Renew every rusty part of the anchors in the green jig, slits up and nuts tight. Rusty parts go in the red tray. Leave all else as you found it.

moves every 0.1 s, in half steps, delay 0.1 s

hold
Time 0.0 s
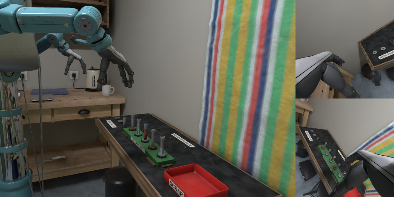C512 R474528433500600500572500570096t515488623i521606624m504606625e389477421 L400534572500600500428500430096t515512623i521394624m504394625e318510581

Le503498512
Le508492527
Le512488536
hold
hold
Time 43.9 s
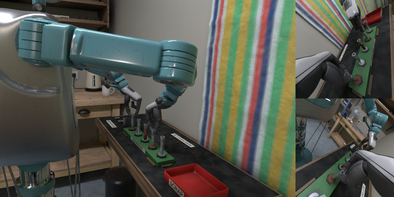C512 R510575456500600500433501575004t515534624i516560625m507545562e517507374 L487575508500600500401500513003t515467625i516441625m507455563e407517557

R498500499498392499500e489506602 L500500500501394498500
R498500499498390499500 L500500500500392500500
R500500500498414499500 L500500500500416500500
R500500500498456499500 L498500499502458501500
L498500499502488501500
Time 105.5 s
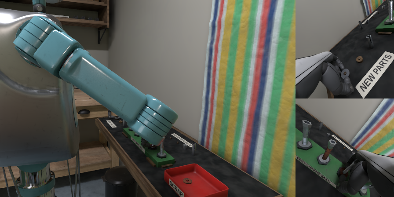C512 R511593457494599512591500541014t517526607i517566608m507545563e505537369 L462600565503599487402500478014t517474606i517433608m506456574e383505561

R500476500 Lt501499500i501505500
R500468500 Lt500502500i500501500
R500448500e515474500 Lt500499499i500502499m500500499
R500430500e519466502 Li500502498m500500497
R500428500e516466503 Lt500496499i500504498
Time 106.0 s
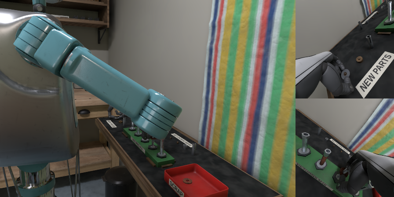C512 R511582457494599513591500541014t517526607i517566608m507545563e508532369 L462600565503599487402500479013t517474606i517435608m506456573e383505561

R501440498e513472501 L500498500i501504499m500500497
R507462490 L500488500m500500497
R514482474498498499500 L501472498i501505499m500500497
R528494443496498498500 L507446484500502500500t500496498i501505498m500500497
R543498416495498498500 L517424464500504500500
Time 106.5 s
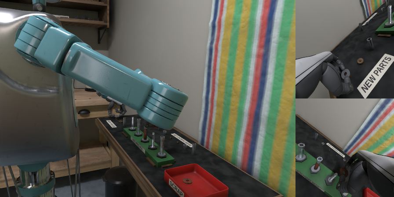C512 R513573453495599512591500542014t517526607i517566608m507545563e510527366 L462596564503599487402500479012t517473607i518435608m506456569e382504561

R551502398492496499500 L531412431498510499500t500495497i501506497m500500497
R554508391492496499500e474458394 L544412403500514500500
R556524387493496497500e463462398 L551428387500516500500m500500497
R558542388493498497500e456470408 L554448382500518500500
R558558388493498497500e454476422 L555472380499518502500
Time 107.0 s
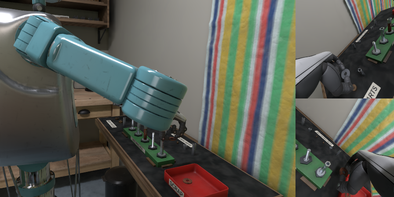C512 R528577421497600505590501544013t517527606i518565607m507545563e502517336 L474574539502599487400501492012t518473607i518435608m506456564e383500561

R556562391493496497500 L555490380497518501500m500499499
R546556404495498498500 L552500381498518499500
R537544424495498496500t501506498 L552500381498518499500
R523530453 L553500379500516500500
R511518481 L554500382500516500500e613514468
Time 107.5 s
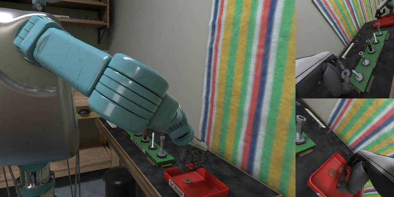C512 R539590400500600500588500547013t517527607i518565608m507545563e494514325 L486572510499599486400500506013t518473607i518435608m506455563e404502561

R502508495 L554502382498518499500e611512458
L554500382498518499500e609512448
R500500500 L552500381501518498500e605514438
L554500382501516498500e598512430
L552506385500516500500e589514424
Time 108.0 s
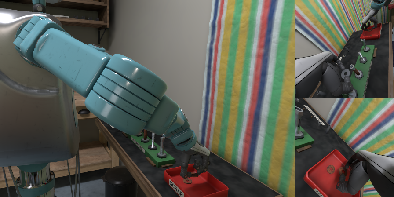C512 R540591398500600500588500547013t517527607i517565608m507545563e493514324 L501573478497599487402500522013t518473607i518435608m506455563e433506549

L546514394498516499500e577516423
L535522419498512499500
L523526449499508497500
L511524476
L503516493
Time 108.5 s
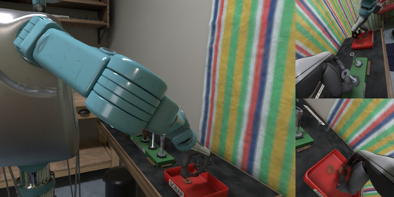C512 R540591398500600500589500547013t517527607i517565608m507545563e493514324 L510578456496599487405500532013t518473607i518435608m506455563e451510531

L500508500500500500500
L499502502
hold
hold
R500512500 L503500503
R500524500 L505502504
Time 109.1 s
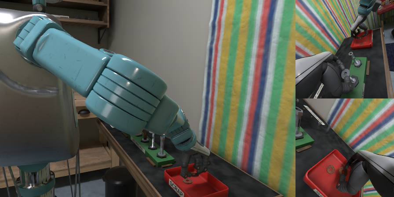C512 R540591398500600500589500547013t517527607i517565608m507545563e493514324 L511579456496599487405500533013t518473607i518435608m506455563e451512530

R500530500 L503504503
R500530500 L500506500
R500526500 L500508500
R500518500 L500512500
R500510500
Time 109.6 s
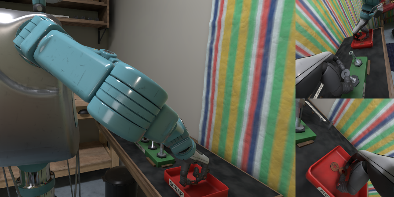C512 R540598398500600500589500547013t517527607i517565608m507545563e494518326 L511580457496599487405500533013t518473607i518435608m506455563e451513530

R500506500
hold
hold
hold
Rt500503498i500497499 L500512500
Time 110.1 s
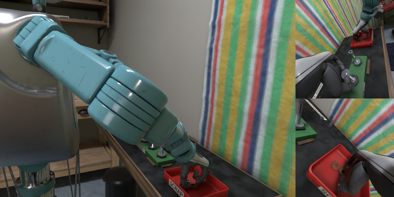C512 R540600398500600500589500547013t517527607i517565608m507545563e494519326 L511581457496599487405500533013t518473607i518435608m506455563e451513530

Rt499500500i500499500 L500528500
Rt500499500i500501500 L500540500
Rt500498500i500502500 L501544498
R500490500t500497500i500503500 L500542500
R499474502500498500500i500503500m500499505 L498536499
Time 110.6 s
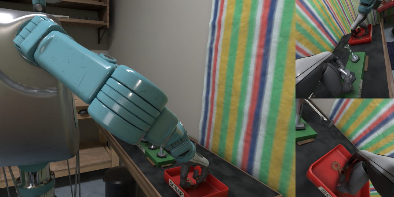C512 R540599398500600500589500547015t517526607i517567608m507545563e494518326 L511591457496599487405500533013t518473607i518435608m506455563e451520528

R498450510500492500500m500500506 L500524500
R497432521500484500500m500500506 L500514500
R494418543500466500500m500500506e513464501
R492414562500452500500m500499505
R493416565500450500500
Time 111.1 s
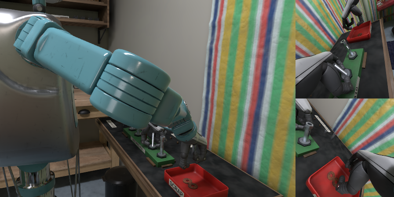C512 R539583405500600500578500562017t517524607i517569608m507544571e495512325 L511595457496599487405500533013t518473607i518435608m506455563e450522527

R492424556499456502500
R495442535499472502500 L500500500
R497462516500486500500
R498482504
hold
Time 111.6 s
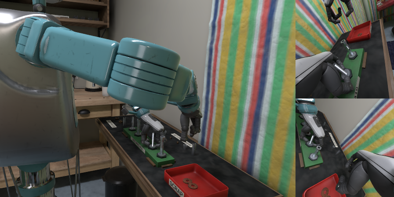C512 R538568415500600500558500581017t517524607i517569608m507543574e499507328 L511595457496599487405500533013t518473607i518435608m506455563e450522527

Rm500500501
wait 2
Rt501498504i499504506
Rt500489513i497515514
Rt500476517i498528516
Rt498468512i499530509
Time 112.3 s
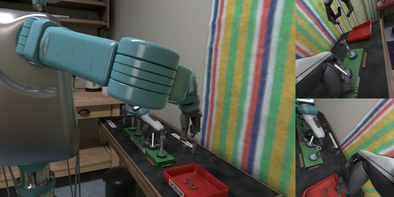C512 R538568415500600500559500581029t518518616i515580619m507543574e499507328 L511595457496599487405500533013t518473607i518435608m506455563e450522527

Rt499476504
Rt498488499i501508499
Rt499495499
hold
Lt499497498i501505498
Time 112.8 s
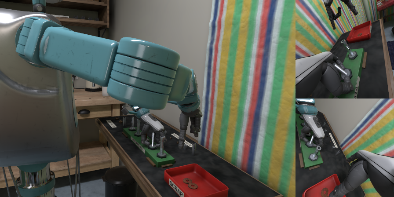C512 R538568415500600500559500581071t515489623i515606624m507543574e499507328 L511595457496599487405500533013t518473607i518435608m506455563e450522527

Lt500499499i500502499
Lt500501500i500499500
Lt500502500
L500498500t500503500i500498500e503492499
L500488500i499496500m500501503
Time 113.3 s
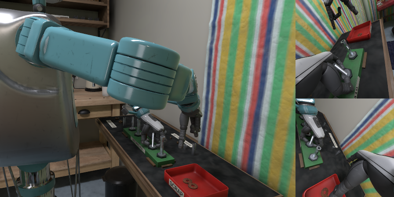C512 R538568415500600500559500581071t515488623i515605624m507543574e499507328 L511594457496599487405500532015t518475607i518434608m506455563e450522527

L500472500t499501500m500501507
L500446500m500502507
L501424503m500500506
L502412505502498501500m500500504e506442516
L501414512504494500500m500499503e504440515
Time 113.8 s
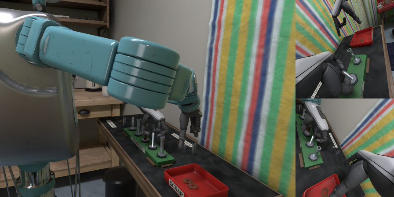C512 R538568415500600500559500581071t515488623i515605624m507543574e499507328 L511581457496599487405501532017t517476607i517430608m506457571e451515530

L504430535510482498500m500500502e500448515
L507450556517470497500e495460515
L507474556517470497500m500500501
L507490543514478498500
L504500524
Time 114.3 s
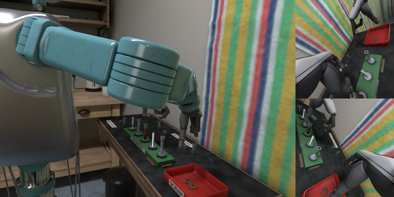C512 R538568415500600500559500581071t515488623i515605624m507543574e499507328 L513568468500600497401500513017t517476607i517430608m506457574e450504533

L501502507503496499500
L499502502
hold
hold
Lt501502504i499497506
Lt501511513i498486514
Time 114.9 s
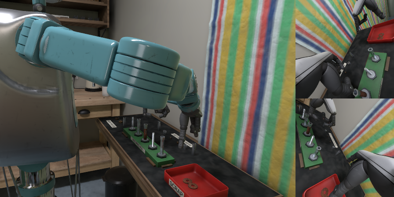C512 R538568415500600500559500581071t515488623i515605624m507543574e499507328 L513568470501600500400501510017t517476607i517430608m506456574e450503534

Lt500525517i498473516
Lt499532512i500470509
hold
Lt498512499i501491498
Lt498505499
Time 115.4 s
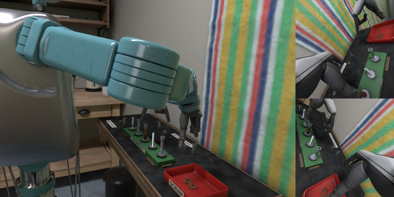C512 R538568415500600500559500581071t515488623i515605624m507543574e499507328 L513568470501600500400501510069t516510624i515395624m506456574e450503534

Lt499503499i500499500
hold
R503500503t500505501i500496501 L500500504t500492501i500511502
R505500513500502500500t500511501i500491501 L503500517500498500500t500486501i500512502
R510500526500506500500t500513501i500488501 L506500536500494500500t500484501i500511501
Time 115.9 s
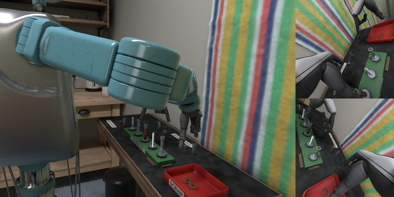C512 R538568416500600500559500581065t515492624i515600626m507543574e500507329 L513568472501600500400501509060t515505624i515403625m506456574e450503535

R516500542500508500500t500512501i500490500 L512500560500490500500t500487500i500510500
R521500556500510500500i500489500 L516500582500488500500t500487500i500511500
R525500566500514500500i500488500 L517500598500486500500t500486500i500511500
R528500574500516500500t500501498i500489500 L516500604500484500500t500487500i500512500e465488534
R530498579500516500500t500507499i500489500 L517500607500484500500t500490500i500512500
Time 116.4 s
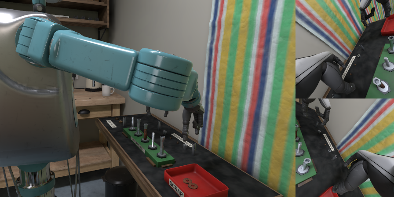C512 R543568429499600500566501575044t515504625i516583626m507543574e506510340 L517568490501600500400501499033t515486624i515418626m506456574e443503541

R531500582500516500500t500510500i500488500 L518500605500484500500t500491500i500512500
R529506577501514498500t500510500i500488500e526508582 L518504600500486500500t500499500i500504500
R526512569501512498500t500510500i500494500 L516512591500486500500t500498499i500505499m500500499
R521518556501510498500t500509500i500496500 L513522574500488500500t500499500i500504500m499500500
R516528542500510500500t500510500 L509534557502492501500t500497500m499500500
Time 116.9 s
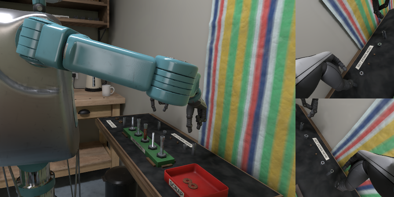C512 R550570449499600500575501566024t515517625i516569626m507543574e514513361 L521570517500600500401500486019t515477624i516430625m506456574e435502548

R509538528t500501499i500496499 L506546536502496501500t500497500m500500501
R506544516501504498500t500501500i500499500 L503552517501498498500t500499500i500502500e505522494
R504546506t500504500 L500554504t500495499i500507498m500500499
R502546501t500504500i500497500m500500499 L500550500t500498500i499500500m500499500
R500540500t500501500i499500500m499500500 L500542500t500498500i500502500m500500499
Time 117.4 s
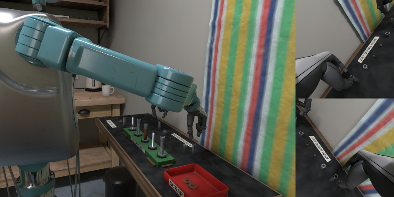C512 R553581455500600500578500562015t516525625i516566626m507543574e513520371 L522584523500600500401500483011t515473624i516436625m506456574e435509547

R500534500t500502500 L500532500t500501501i500497501m500500501
R500528500 L500520500
R500522500i500501500 L501512498
R500514500
R500510500 L500502500
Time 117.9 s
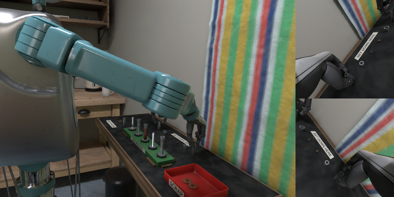C512 R553588455500600500578500562013t516526625i515566626m506543574e512523371 L522589523501600500401501483013t515474625i516434626m506457574e436512546

hold
hold
hold
R497500501500498500500t499504500i500496500 L499500502500498500500t500494500i500505500
Rt499505500i500495500 Lt500493500i500506500
R497500501500500500500t499505500i500494500 Li500506500
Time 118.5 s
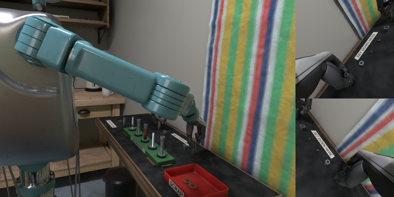C512 R552589455500600500578500563012t515527625i515566626m506543574e512524372 L522589523501600500402501482012t515473625i516434626m506457574e436512546

R500498500500502500500t500505500i500494500 L498500499500502500500t500494500i500506500
Rt500505500i500494500 Lt500495500i501506500
R500500500t500505500i501494500 L500500500500500500500t500498499i500504499
Rt500502499i500496499 Lt500495498i501506498m500500499
R500498500t501506498i501493497m500500498 L500498500t500491497i501509497m500500497
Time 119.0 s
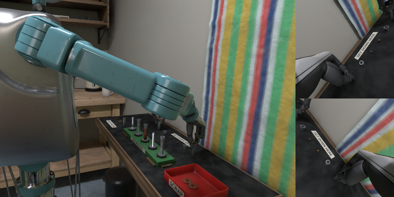C512 R552589455500600500578500562003t515533625i516558627m506543574e512524372 L522589524501600500402501483003t515467625i516441626m506457574e435512546

R500488500t501510496i502490495m501500497 L500488500t501488496i502510496
R500472500t502512496i502490496 L500474500m500500497
R496446500500498500500i502490497m500500497e511468490 L498450499t501488496i502511496m500500497
R485426500t501511497m500500497 L491430496t501489497m500500497e491456516
R458414501500494500500m500500497 L467416485500502500500m500500497
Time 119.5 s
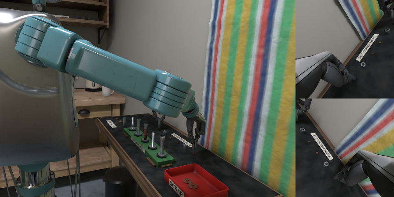C512 R552583455500600500578500563001t515534624i516558625m507543571e513521370 L522583523501600500402501482001t515465624i516442625m506456571e434510547

R426414504500488500500i501489496m500500497 L442416474499504502500
R396430506499484502500 L414428461499504502500m500500497
R379452506499480502500m500500497 L396448453499504502500
R374478507499480502500e500496496 L392474453500506500500e442486526
R383496506499482502500m500500497e500502504 L402494455m500500497e452494520
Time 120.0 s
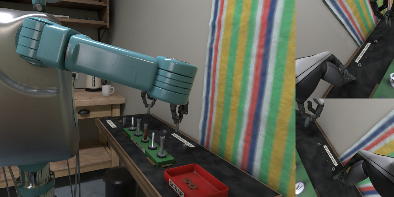C512 R531563456500600500570500571001t515534624i516557625m506544567e514514365 L504564516501600500401501485001t515465624i516442625m506456567e423499555

R411512503499486502500 L427508467499504502500
R442518502499490502500 L454518479
R472516503m500501498 L480516491m500499498
R492512503 L494510495
R500506500 L498506499
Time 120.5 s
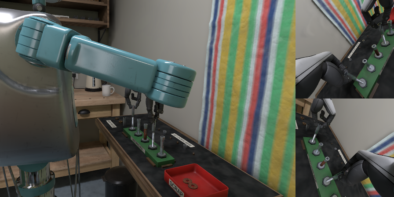C512 R511565457500600500562500578002t515534624i516557625m506544564e514516366 L488565508501600500401501488001t515465624i516442625m506456563e414500558

hold
hold
hold
R502502501 L502500501
R502504501 L502502501
R502506501 L503504499
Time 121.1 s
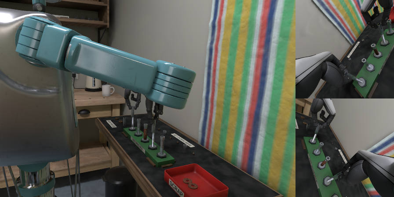C512 R511566457499600500562501578002t515534624i516557625m507545563e514516366 L488566508500600500401500488002t515465624i516442625m506455562e415501558

R500506500 L501506498
R500508500 L500510500
R500510500 L500512500
R500508500
hold
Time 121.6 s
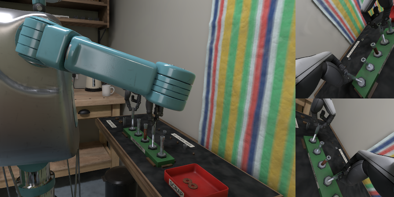C512 R511568457499600500562501578002t515534624i516557625m507545563e513518366 L488568508500600500401500488002t515465624i516442625m506455562e415502558

hold
Lt502489497
R500502500 L500502500
R500512500 L500512500
R500524500 L500526500
